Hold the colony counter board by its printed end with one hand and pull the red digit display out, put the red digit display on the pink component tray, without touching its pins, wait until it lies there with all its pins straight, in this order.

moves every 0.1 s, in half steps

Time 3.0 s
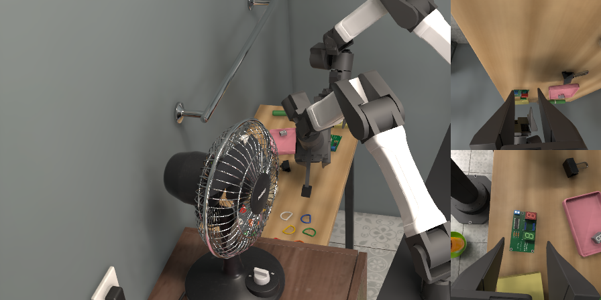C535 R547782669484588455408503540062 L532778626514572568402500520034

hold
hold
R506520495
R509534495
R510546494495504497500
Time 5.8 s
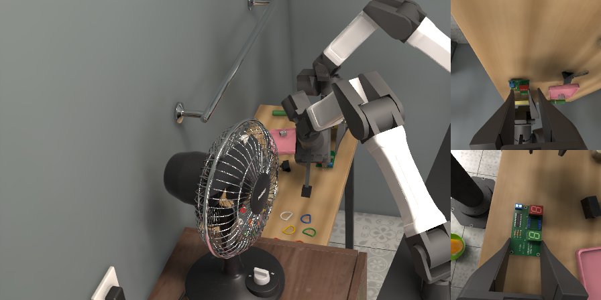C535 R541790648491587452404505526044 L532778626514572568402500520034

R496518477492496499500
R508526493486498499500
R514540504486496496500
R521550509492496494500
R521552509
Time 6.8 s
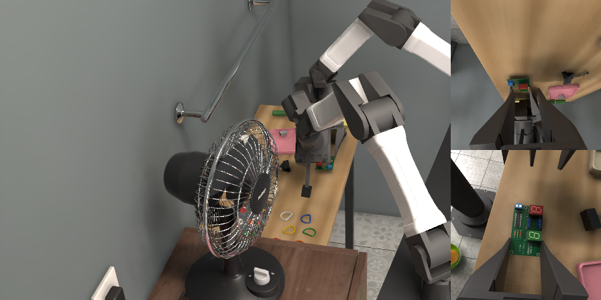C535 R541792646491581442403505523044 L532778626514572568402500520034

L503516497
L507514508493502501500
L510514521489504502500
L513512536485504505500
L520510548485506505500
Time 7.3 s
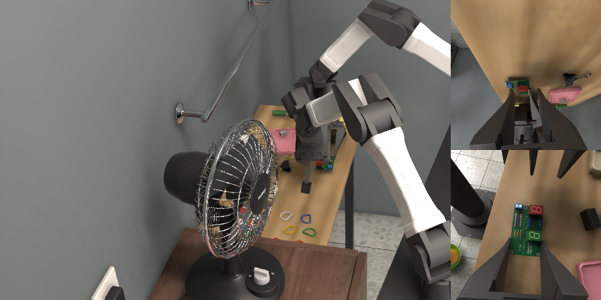C535 R541792646490581442403505523044 L533779629514576564402500521034

L523514551485506505500
L521524546487506503500
L516534531493504504500
L511542516498502504500
L508538503
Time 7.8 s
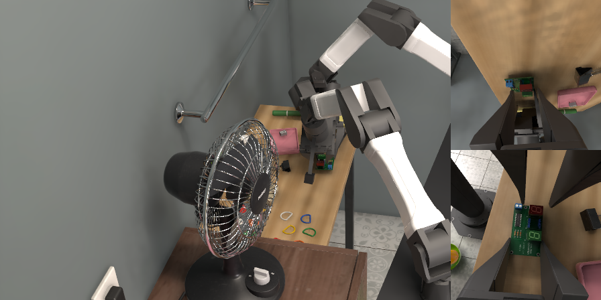C535 R541792646490581442403505523044 L537783637514579560403499524034

L503528503
L502522499
L505524496
hold
hold
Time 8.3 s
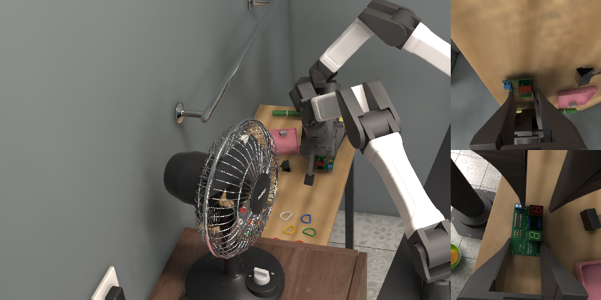C535 R541792646490581442403505523044 L537783638513578561403498524034

hold
L500510497498500501500
L499500498500500500494
L499500498
L502500499500500500494
hold
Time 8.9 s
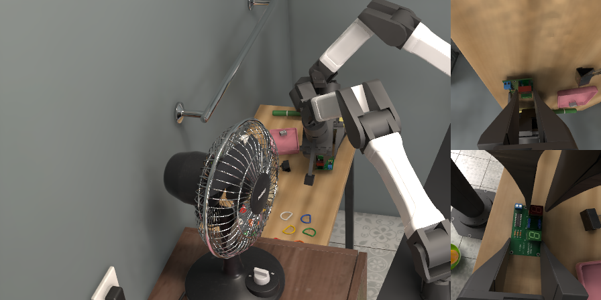C535 R541792646490581442403505523044 L537783638513578561403498524022

L499500498500500500494
hold
L500500500500500500494
hold
R523556509511498488500 L501496502501500502500
R534578515518494484500 L499478508505502509500
R546602523527492479500 L495460515509502516500
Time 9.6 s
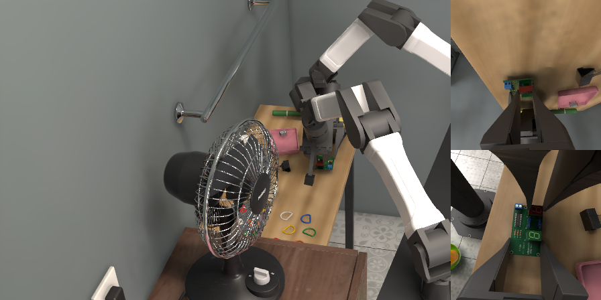C535 R541792646490581442403505523044 L537783638513578561403498524018

R556622528533490474500 L493450519511502516500
R566636533538490470500 L490448522
R567638535539490472500 L487460516507498496500
L491472511503496482500
R567638535 L492474512500496479500
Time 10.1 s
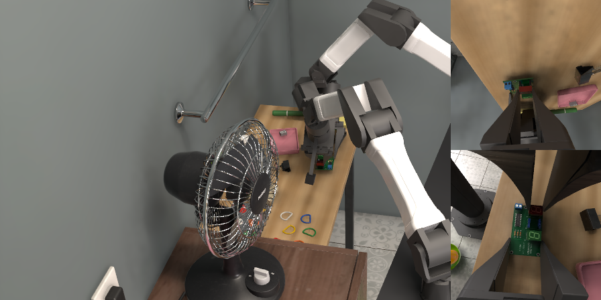C535 R541792646491582443403505523044 L536783638512579561403497523018

L492472512504498486500
L494460518511500507500
L497446524517502523500
L492444525516502525500
L491448523
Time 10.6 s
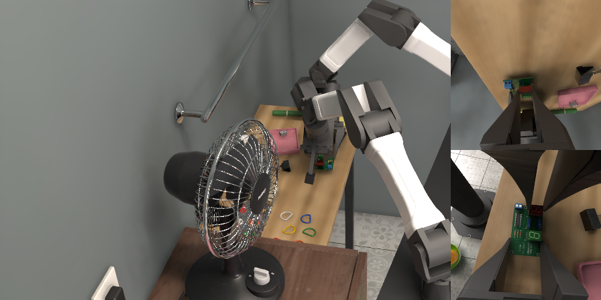C535 R541792646491581443403505523044 L537782638511579561403495524018

L489462518509498498500
L489476512504496480500
L491478511503496479500
L492476512504498486500
L494462518511500507500
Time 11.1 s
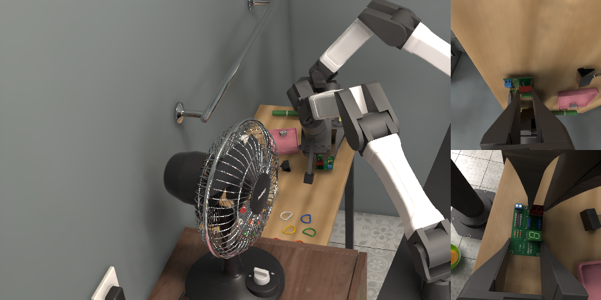C535 R541792646491581443403505523044 L536783638516579560403502523018

L495450525517502523500
L491450523518502527500
L490454522
L489468518510498502500
L491488511504498489500
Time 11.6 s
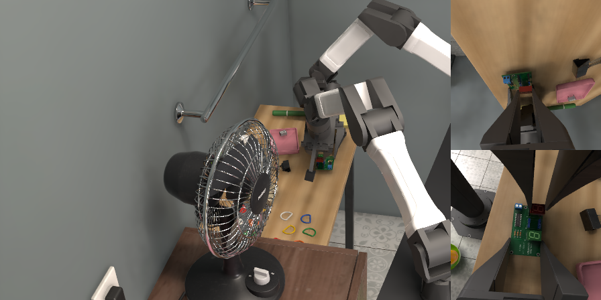C535 R541792646491581443403505523044 L536781638509578562403493524018

L492494507501498489500
hold
L496510501499498496500
hold
L498518494
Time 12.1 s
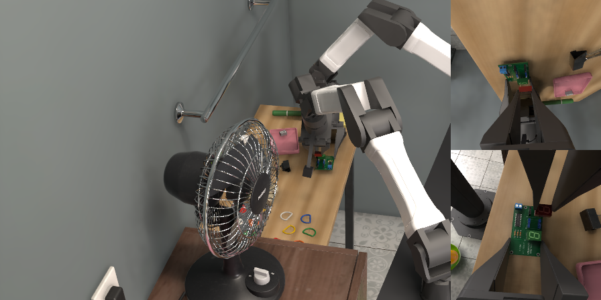C535 R541792646491581443403505523044 L535778640512576564403496523018

R563630533 L496514493
R546594523531492478500 L493500485500500500500
R530556516524494485500 L488488474506502500500
R518534511525498489500 L491486452513502500500
R509516508526498493500 L495488439519502497500
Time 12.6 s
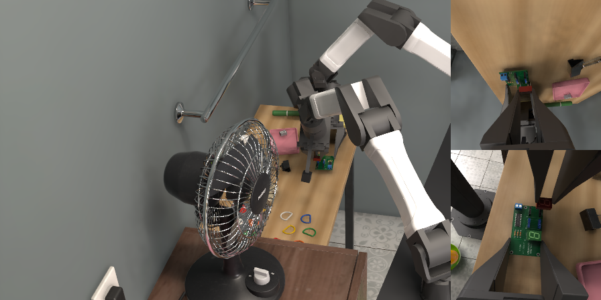C535 R540792646490581443403505523044 L534779636512576564403496523018

R504504507529498494500 L499514443517502496500
R501494507526498496500 L499542459515502495500
R507486518520500499500 L499542477509502498500
R514480535513504500500 L499524490
R515476551508508501500 L499512498
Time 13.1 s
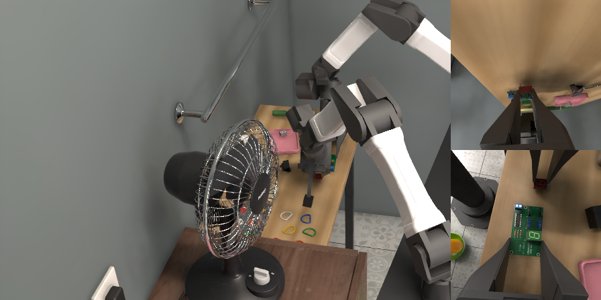C535 R542791647492588452403505525044 L534786627514570569403497523018

R513478568505512503500
R520492572503514500500 L502514493
R524502571502514499500
R523506570499514498500
R522508568500514500500
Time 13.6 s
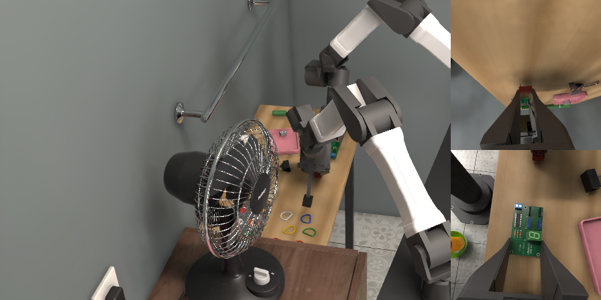C535 R546790661488588455406505534044 L534786628514570570403496523018

R523514557499512498500
R521516543497510497500
R512518526499506498500
R503516516501502502518
R499512511
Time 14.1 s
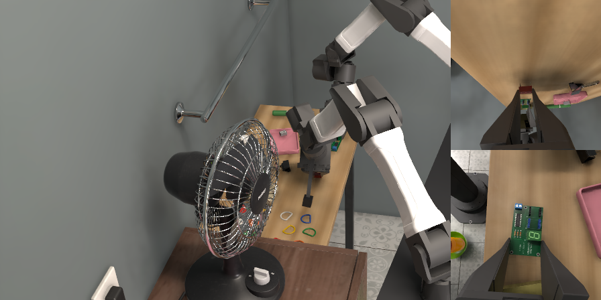C535 R549791669485588455409505540055 L534786628514570570403496523018

hold
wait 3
R500506506
R497480505
R495454507504500502500
R497438508
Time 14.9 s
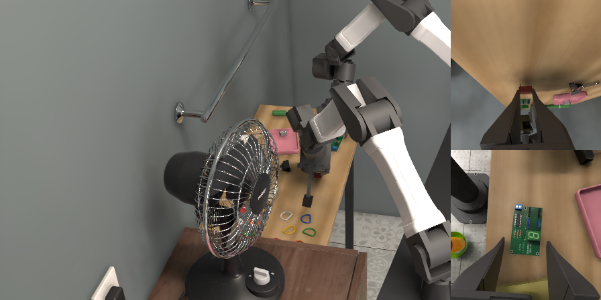C535 R549789669485588455409505540062 L534786628514570570403496523018

R495430510
R495446507
R497466508503500503500
hold
hold
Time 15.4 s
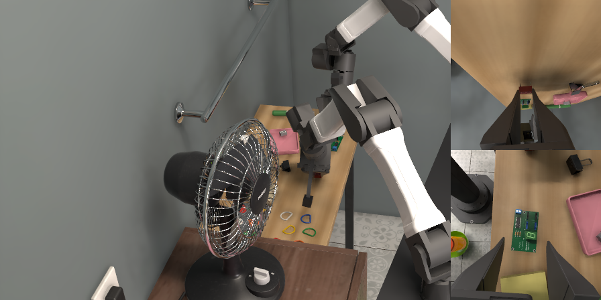C535 R549783669485588456409504540062 L534786628514570570403496523018

L504522489497502497500
L504528486495502497516
L504528486
hold
hold
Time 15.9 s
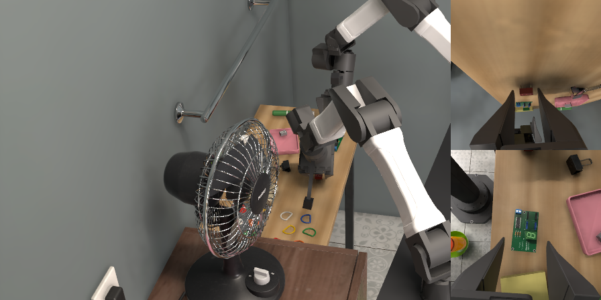C535 R549783669484588456409504540062 L534787627515570570403497523034

R494486502503500503477 L501512492
R489488484504498502500 L499484498502500499500
R482490457507496499500 L497452505503502500500
R474490427509492498500 L496430495
R466488405509488498500 L498414483
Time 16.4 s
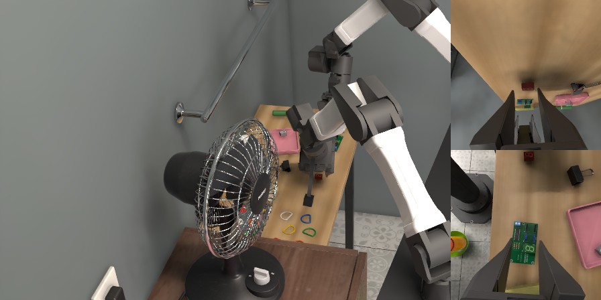C535 R546782661486590458407504538039 L534783626515571568403498524034

R463486395510488499500 L500402460507500502500
R463486395510488499500 L505402429508500503500
R463486395511488498500 L512416400
R460488395511488498500 L518430382
R460496392511488498500 L523444373500502500500
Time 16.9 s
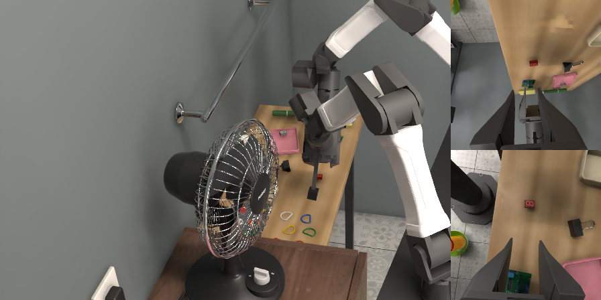C535 R537781639492592462404503529039 L536766609514569571403496523034

R465506395509488498500 L526450370499502498500
R472516418507492499500 L524458387
R479524447504494499500 L520464412499500498500
R484524472 L514478446
L508488469
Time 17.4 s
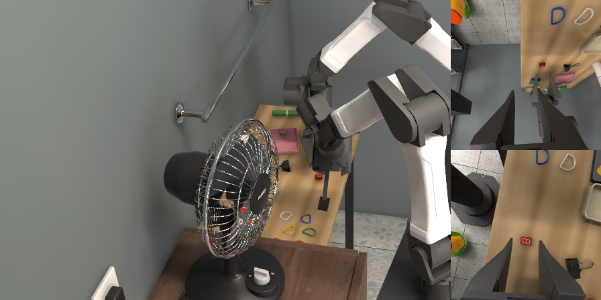C535 R533783625495593465403503524039 L539758591514570570403496523034

L505496485499502498500
hold
hold
R502520499
R505530496502502496500
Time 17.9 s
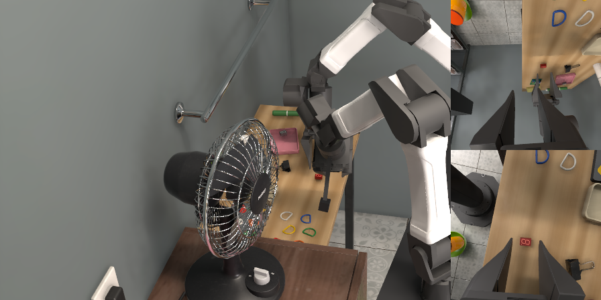C535 R533784625494593465403503524039 L539758590514570570403496523034

R506536498
R509538498
R509536498
R507532496
R507526496
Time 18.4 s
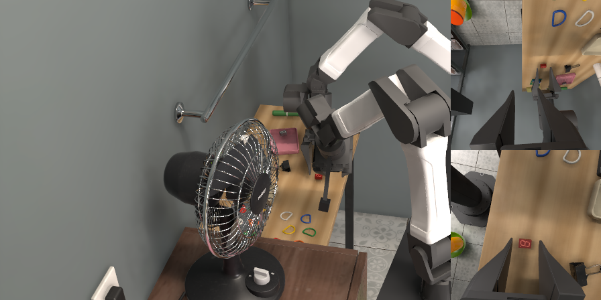C535 R533788625495593465403503524039 L539758590514570570403496523034

R509524498
hold
hold
hold
R503506500502500499500
R500500503500500500497
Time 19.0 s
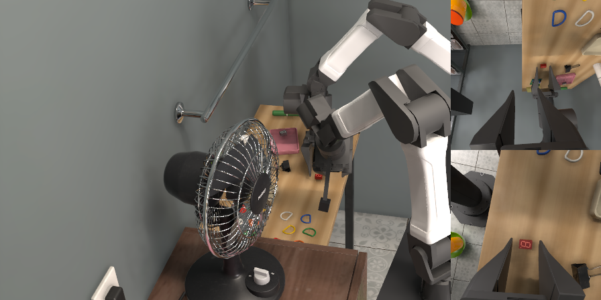C535 R533789625495593465403503524039 L539758590514570570403496523034

R500500503
R498500501501500502497
hold
R500500503501500502497
hold
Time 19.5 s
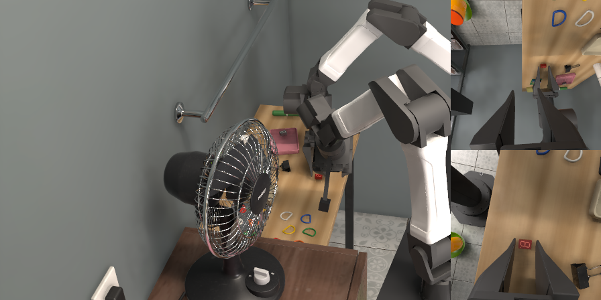C535 R533789625494593465403503524030 L539758590514570570403496523034

R500500500500500500497
hold
R500500500500500500497
hold
R500498500500500500497
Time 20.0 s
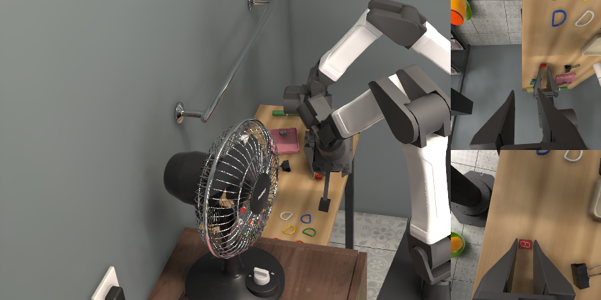C535 R533789625494593465403503524021 L539758590514570570403496523034

hold
R501500502500500500497
hold
R500500500500500500497
hold
R500496500
R496482501501500502500
R493464504
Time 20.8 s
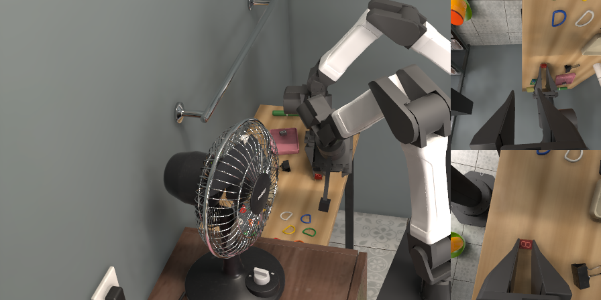C535 R533789625495593465403504524019 L539758590514570570403497523034

R491444511501502504500
R484428519502504506500
R472438545503512503500
R462460575502520499500
R454478600502526499500
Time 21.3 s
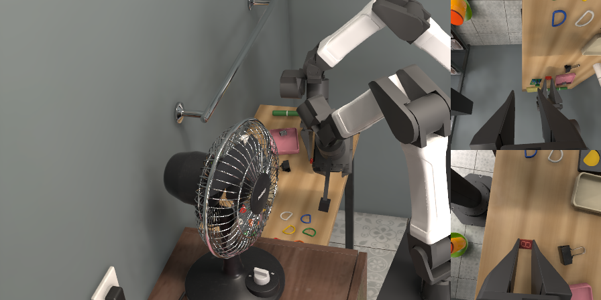C535 R529779633493594466405504531019 L539758590514570570403497523034

R450496611502528499500
R454512613502528496500
R457518613500528494500
R457518613500528494500
R456518609500528497500
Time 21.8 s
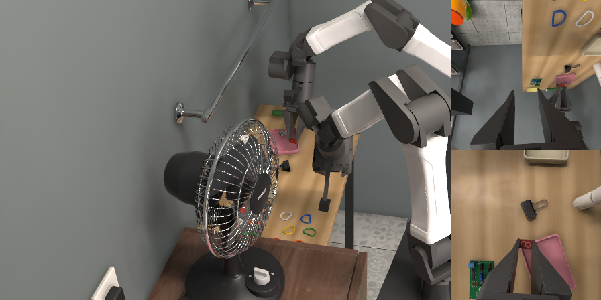C535 R518779656486594468413504549019 L539758590514570570403497523034

R466526587500522497500
R478532561500516497500
R493532535
hold
hold
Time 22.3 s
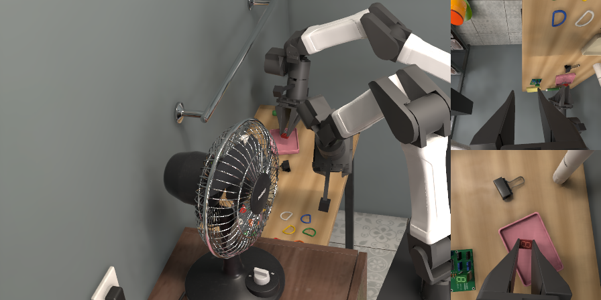C535 R514783665484594470417504556019 L539758590514570570403497523034

hold
R500522494500500500500
R498534486498496501500
R500544487
R502542487
R504538486496498498500
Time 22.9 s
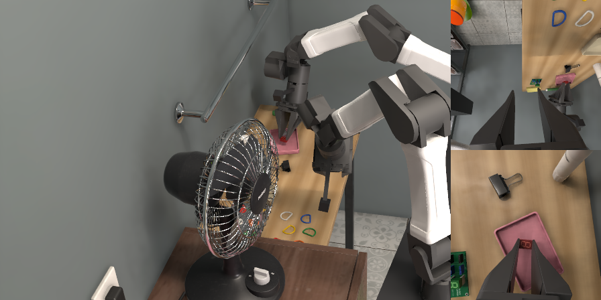C535 R513786665482594470417502555019 L539758590514570570403497523034

R505532488
R505528488
R504524489
hold
hold
R505526490
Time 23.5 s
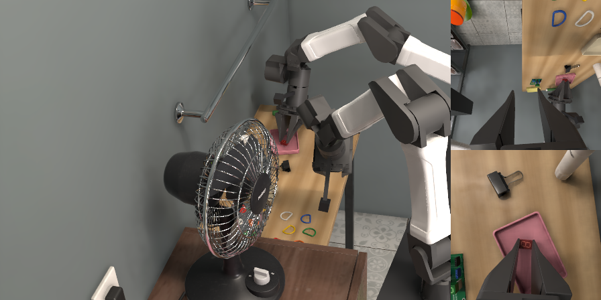C535 R513788665482594470417502555019 L539758590514570570403497523034

R507532489497498497516
hold
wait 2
R506516492
R500486494500498500500
R493450498501498504500
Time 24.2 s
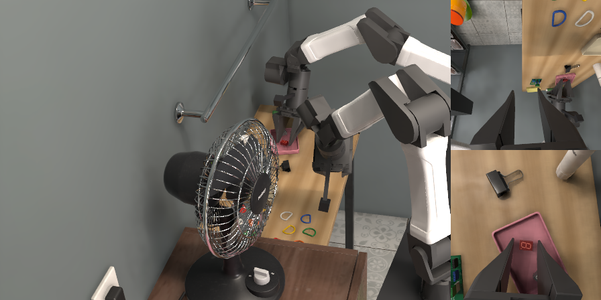C535 R513789664482594469416502555035 L539758590514570570403497523034

R496428498
R502410499
R523400502502500509500
R548400501
R575412496
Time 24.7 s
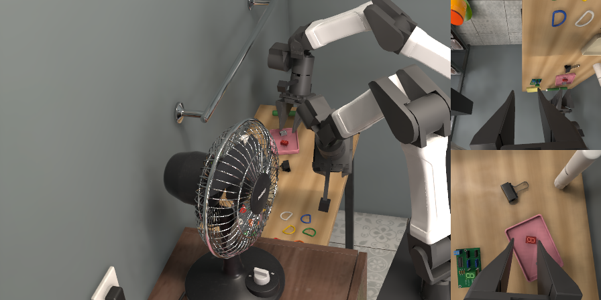C535 R517776664481593470416501555035 L539758590514570570403497523034

R587426491
R582444488500502500500
R566456488
R540470492
hold
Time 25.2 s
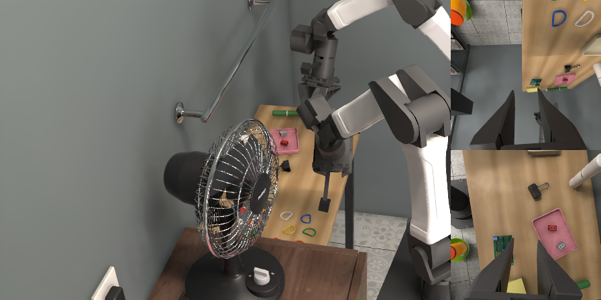C535 R532766662481593470417501556035 L539758590514570570403497523034

hold
hold
hold
hold
hold
